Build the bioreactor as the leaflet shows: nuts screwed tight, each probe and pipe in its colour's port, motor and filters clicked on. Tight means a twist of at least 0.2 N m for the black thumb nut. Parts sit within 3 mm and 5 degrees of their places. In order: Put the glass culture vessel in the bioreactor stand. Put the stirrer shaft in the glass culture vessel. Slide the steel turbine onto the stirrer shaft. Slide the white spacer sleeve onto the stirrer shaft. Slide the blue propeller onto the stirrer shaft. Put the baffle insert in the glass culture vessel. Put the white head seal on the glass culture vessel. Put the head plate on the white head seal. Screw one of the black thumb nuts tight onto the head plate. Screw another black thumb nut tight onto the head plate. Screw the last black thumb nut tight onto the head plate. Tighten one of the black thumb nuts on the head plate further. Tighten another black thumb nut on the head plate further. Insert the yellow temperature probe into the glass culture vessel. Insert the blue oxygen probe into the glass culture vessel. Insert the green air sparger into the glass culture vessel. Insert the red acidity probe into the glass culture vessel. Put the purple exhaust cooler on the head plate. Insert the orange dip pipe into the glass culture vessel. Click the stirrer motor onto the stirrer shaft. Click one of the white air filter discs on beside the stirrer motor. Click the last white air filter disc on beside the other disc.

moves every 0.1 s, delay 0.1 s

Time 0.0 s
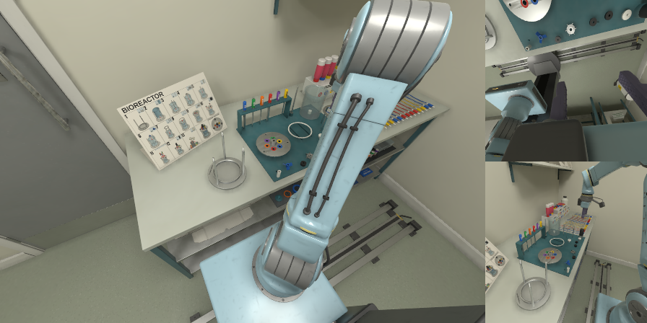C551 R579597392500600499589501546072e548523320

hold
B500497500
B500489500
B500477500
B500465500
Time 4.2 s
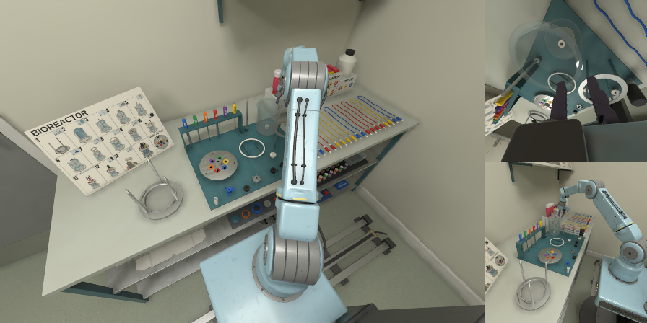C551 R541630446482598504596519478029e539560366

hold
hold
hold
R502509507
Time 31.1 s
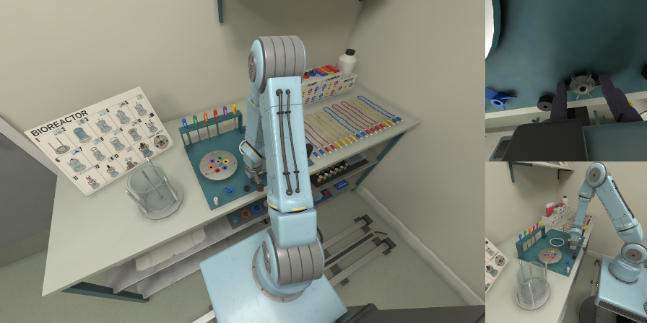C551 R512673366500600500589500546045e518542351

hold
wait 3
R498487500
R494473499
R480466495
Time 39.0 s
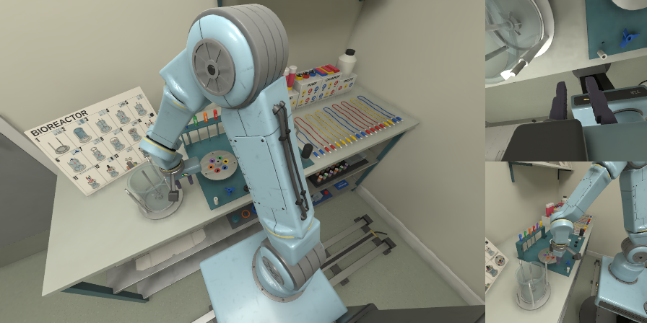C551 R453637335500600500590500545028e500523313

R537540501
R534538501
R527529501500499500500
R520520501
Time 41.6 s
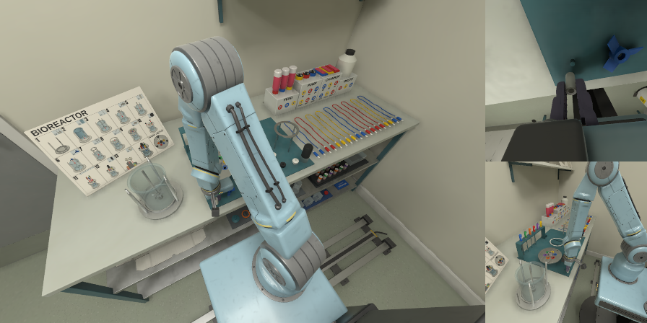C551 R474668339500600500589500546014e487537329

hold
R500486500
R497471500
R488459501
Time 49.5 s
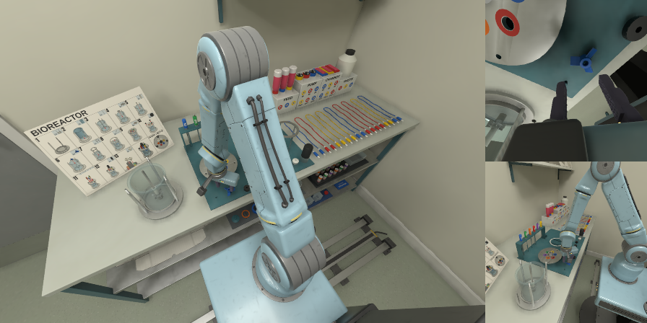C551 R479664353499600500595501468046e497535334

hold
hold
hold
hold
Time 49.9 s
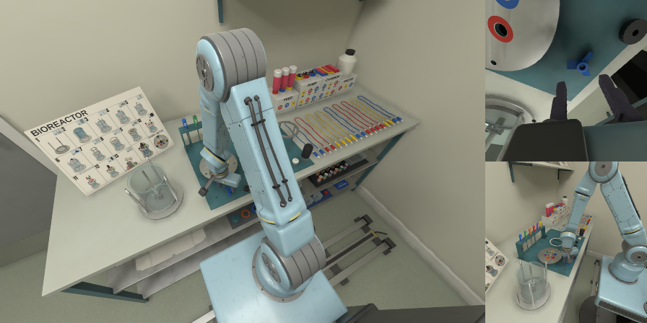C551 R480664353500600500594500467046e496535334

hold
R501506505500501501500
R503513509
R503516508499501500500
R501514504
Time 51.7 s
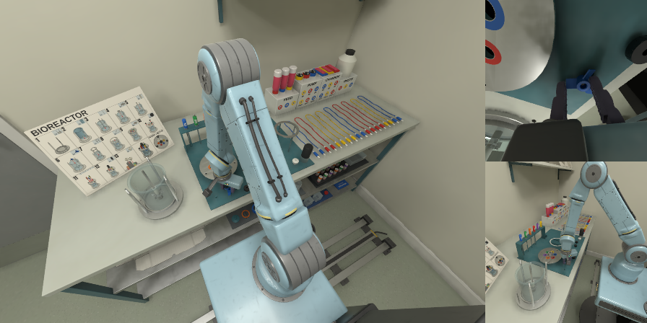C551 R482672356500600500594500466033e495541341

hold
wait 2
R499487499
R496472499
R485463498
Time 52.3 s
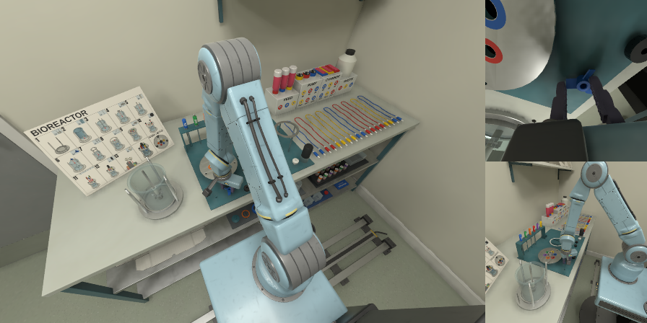C551 R482670355500600500594500466033e496539339

R473459497e511476470
R467458496e507479470
R467459495e504483472
R465460495500500500500e502486475
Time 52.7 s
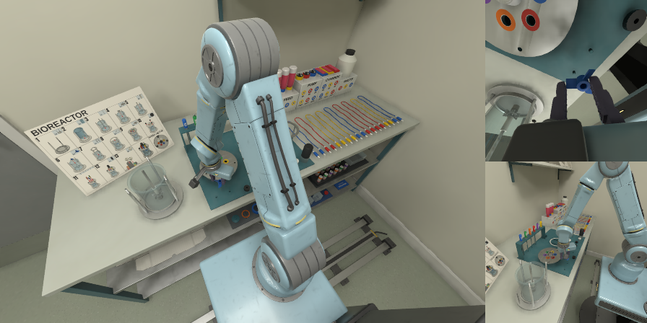C551 R472652354500600500594500466033e500529327

R465460495
R464461496
R462463496
R458468495
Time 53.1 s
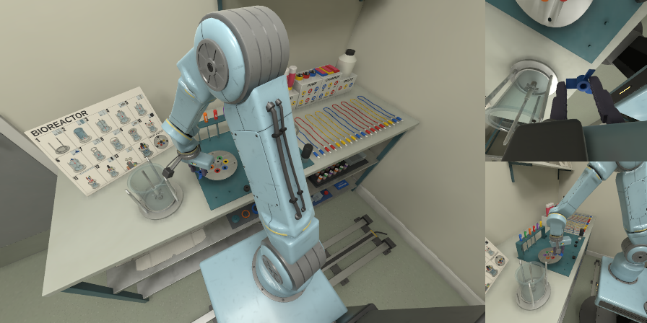C551 R457635352500600500594500466033e501524317

R454474494
R450482494
R449488494
R448492494
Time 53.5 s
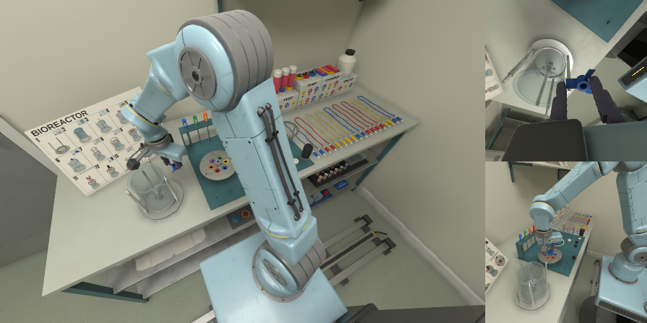C551 R437623349500600500594500466033e495526314

R451494494
R460496495
R473498497
R486499498
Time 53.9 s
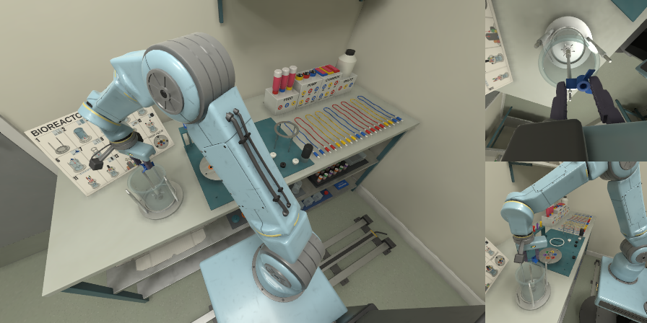C551 R417620346501600500594499466033e483532315

hold
hold
hold
hold
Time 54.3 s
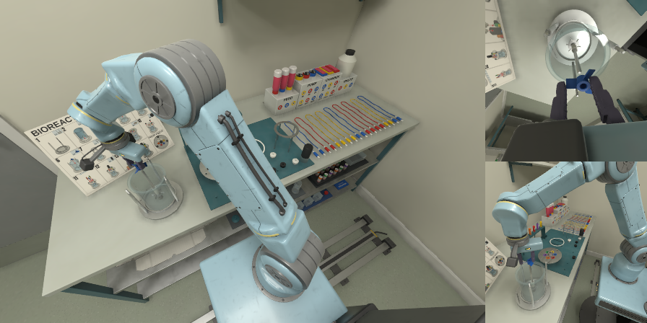C551 R413620346500600500594500466033e480533316

hold
hold
R500504501505499499500
R500508502509499499500
R499509501508500499500
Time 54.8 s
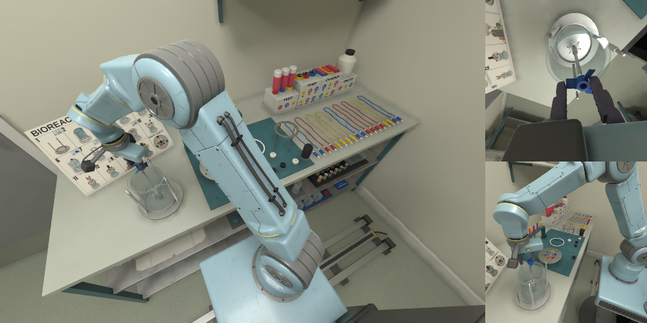C551 R413621346501600505594501467033e480533315

R500508502504500500500
R500509501502500500500
R501509500
R500506499
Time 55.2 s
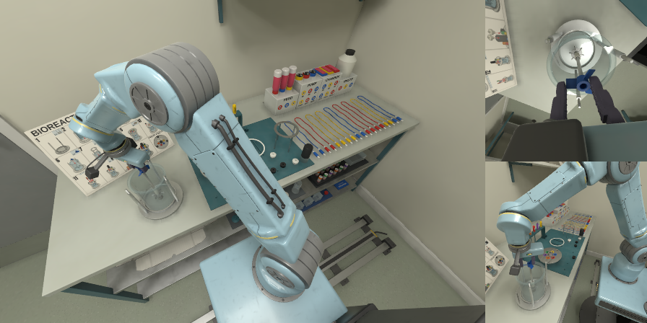C551 R413625347501599511594503467033e478534313

hold
hold
R500512501
R500524501
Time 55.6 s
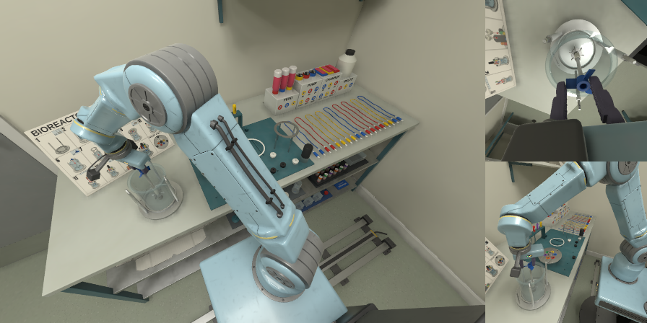C551 R413626347501599511594503467033e478534313

R499528500e492510509
R500524499
R500516500
R500511499
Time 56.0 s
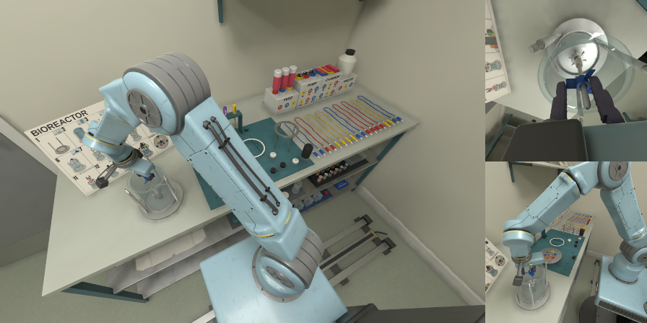C551 R413637347501599511594502467033e474538316

hold
R500501500
hold
hold
R500500500500500500510
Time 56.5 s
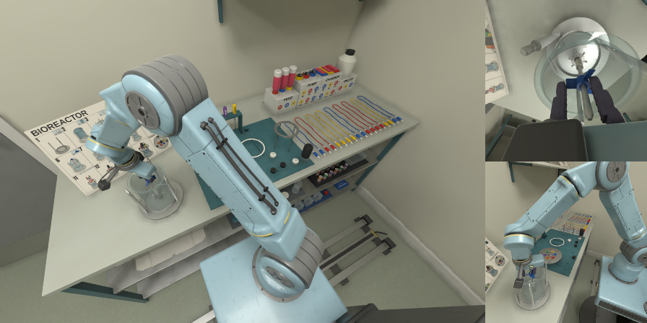C551 R413639347501599511594502467033e473539316

R500500500500500500509
hold
hold
R499500501
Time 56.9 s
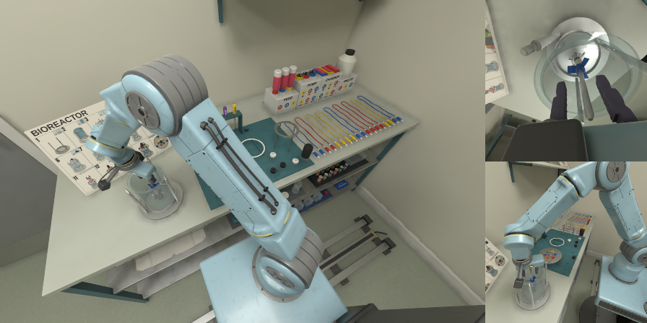C551 R413639347501599511594502467042e473539316

R498500501
R498500501
hold
hold
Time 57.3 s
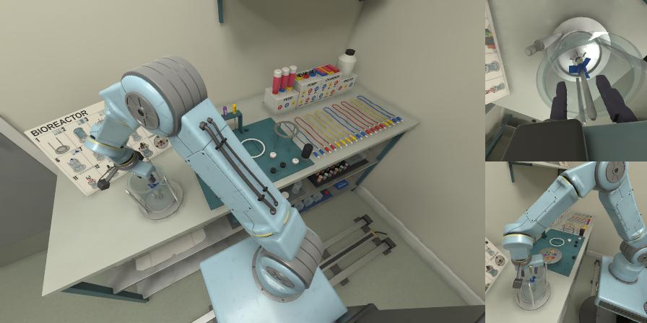C551 R412639347501599511594502467042e473539317

R500486500
R500470500
R504456501
R509454504500500500486
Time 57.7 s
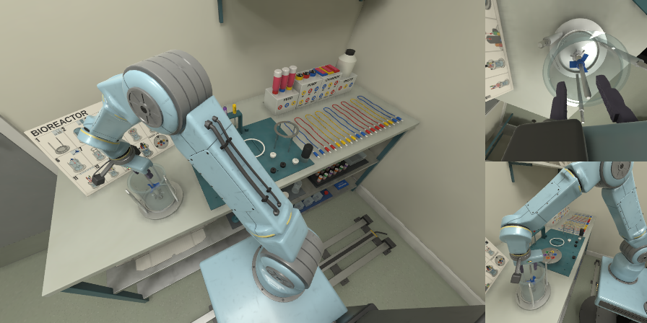C551 R413630347501599511594503467042e475537315

R524466511499498500500
R539482518499497500500
R547498522499496500500
R548506522499496500500
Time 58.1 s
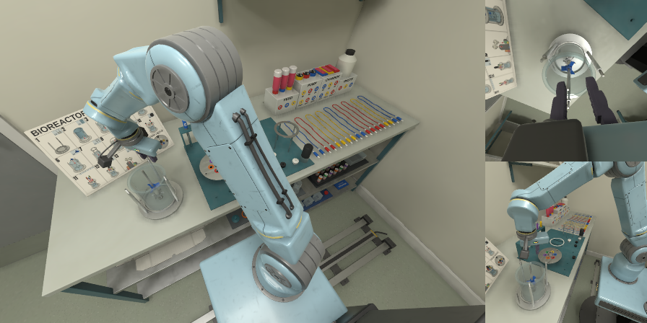C551 R425618353500600510595503470028e486529313

R550509524499497499500
R550508524499497499500
R550508523499496500500
R550508523499496500500
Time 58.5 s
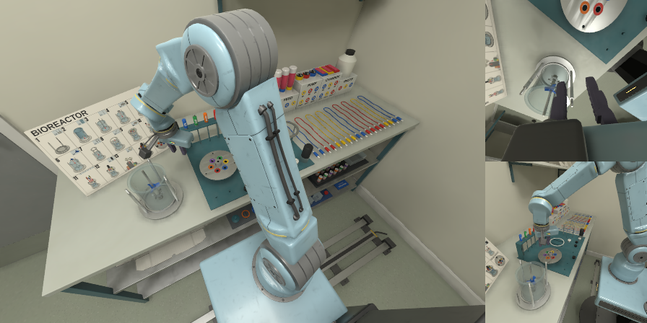C551 R446622363500600508597502475028e498525316

R550509523499497500500
R550509523499497500500
R550508522499496499500
R549508522499496499500e522501513
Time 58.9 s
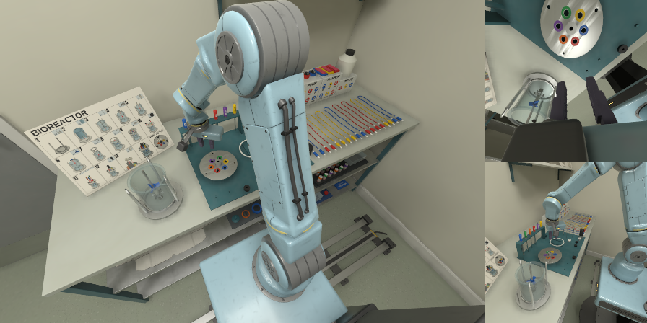C551 R468625373499600507598502480028e507524319

R549509523499497500500
R550509523499497500500
R550509523499497499500
R548508523499497499500
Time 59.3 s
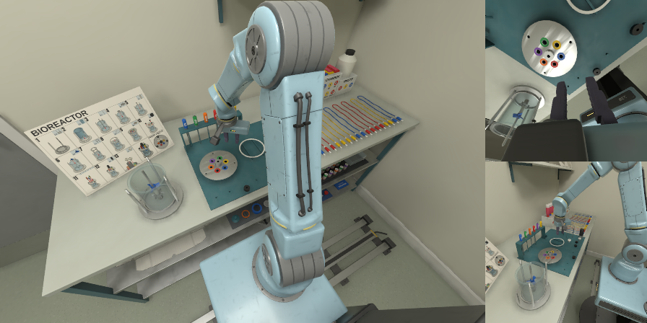C551 R490629384499600505599501486028e517524325

R549508523499497500500
R551508523499497500500
R550508523500496499500
R550509523499496499500
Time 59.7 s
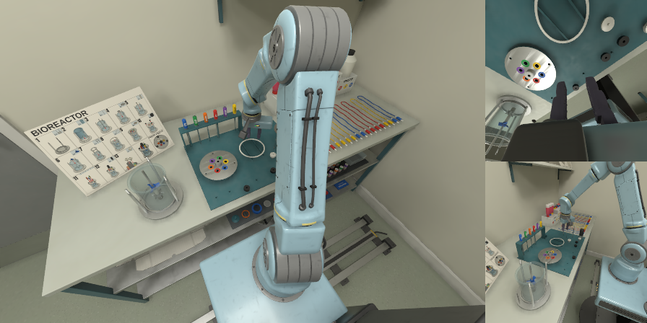C551 R511633394499600503600501491028e526527332

R549508523499497500500
R550508524499497500500
R551509523499496499500
R550509523500496499500
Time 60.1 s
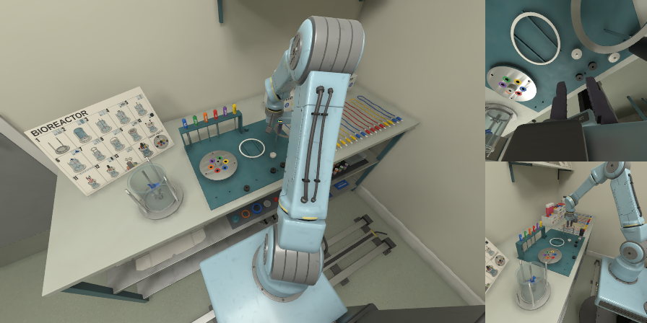C551 R533636404499600501600501496028e536532340

R548508522500497500500e529517516
R546508521499497500500e528519515
R539507517e521517513
R526505512500498499500e514512508
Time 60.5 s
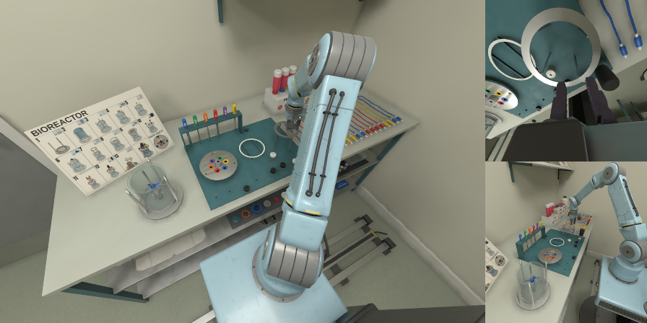C551 R553640414499600500600501501028e547540347

R512501506e507505504
R504500502500500500500
hold
hold
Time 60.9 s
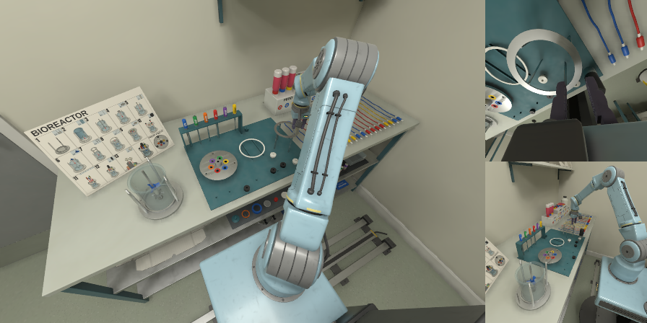C551 R558641416500600500600500503028e552543349

hold
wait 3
R500502501500504500500
R501503501500508500500
R502505502500512500500
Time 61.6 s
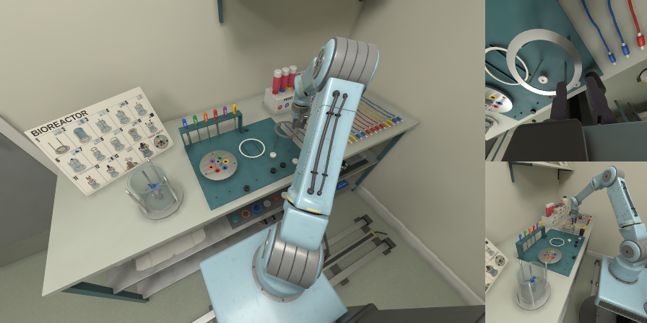C551 R558641417500600500600500500028e551543350

R502505502500515500500
R502506503500515500500
R503506502500514500500
R502508501500510500500
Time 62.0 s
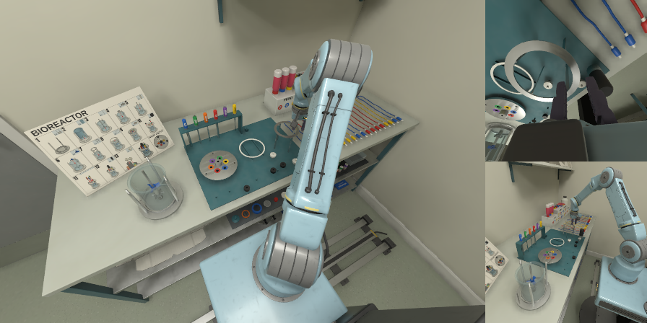C551 R559643417500600500598500480028e550545351

R502510501500506500500
R503509500500503500500
R506505498
hold
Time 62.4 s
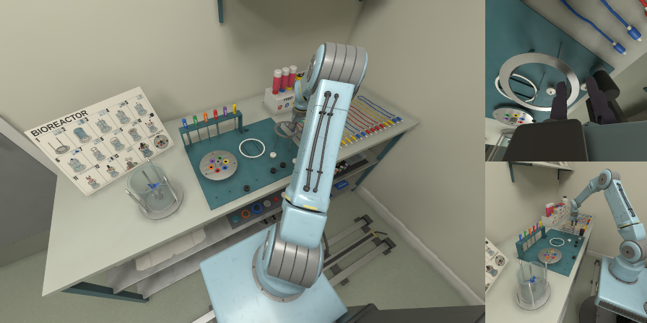C551 R560647418500600500595500470028e550547353

hold
R500500500
R500500500500500500472
hold
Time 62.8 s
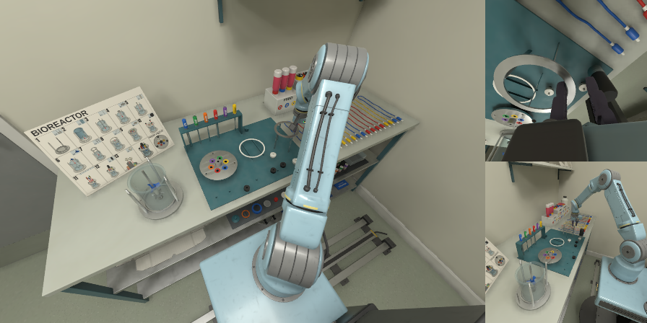C551 R562647417500600500595500469028e550547353

hold
hold
hold
hold
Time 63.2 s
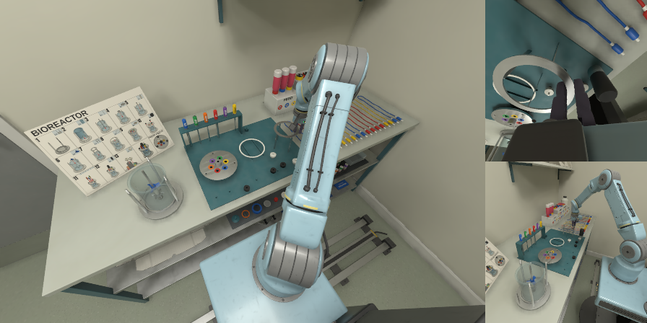C551 R562647417500600500595500469011e550547353

hold
hold
R498487499
R493474497500499500500
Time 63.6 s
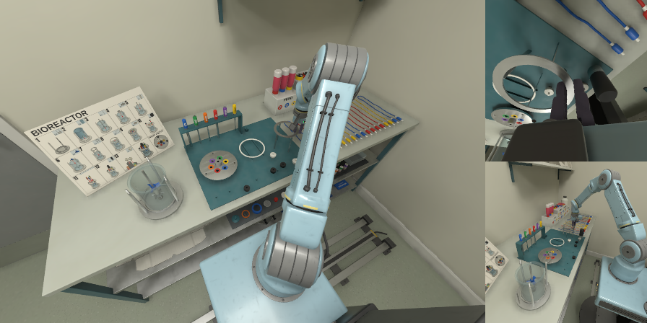C551 R562647417500600500595500469011e550547353

R479469490500496500500
R464473483500493500500
R456477479500491500500
R454480478500490500500
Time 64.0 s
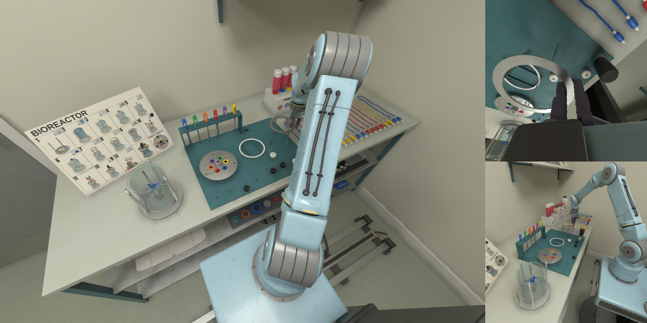C551 R553636413500600500597500475011e545538346

R454481478500490501500
R454481477500491501500
R454481477500491500500
R453482478500490500500
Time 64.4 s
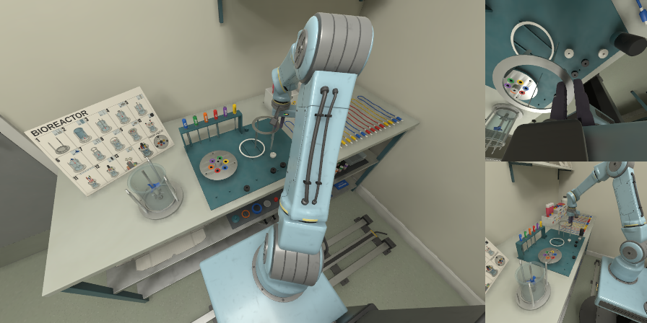C551 R533628403500600500599500489011e536530336

R452482478499490500500
R453481478499491500500
R453481478500491501500
R454482477500491501500
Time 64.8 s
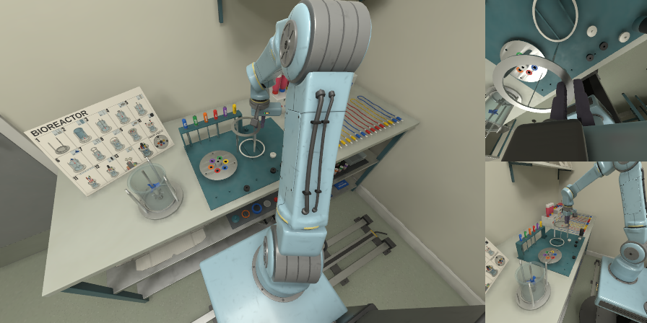C551 R513620393501600500600499503011e528524326

R454482478500491500500
R453481478500490500500
R454481478500490500500
R454481478500491501500
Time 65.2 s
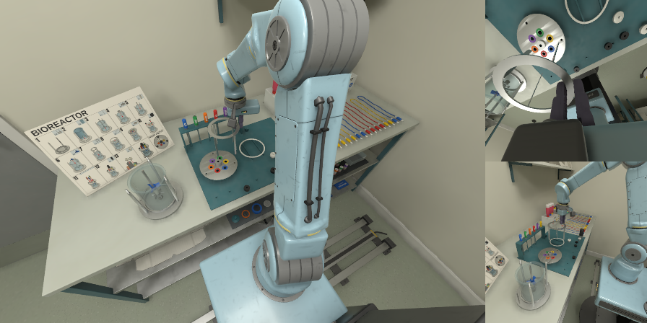C551 R493612383500600501598499518011e523521318

R454482478500491501500
R454482478499491500500e492499495
R453483478499491500500
R453484478500490501500
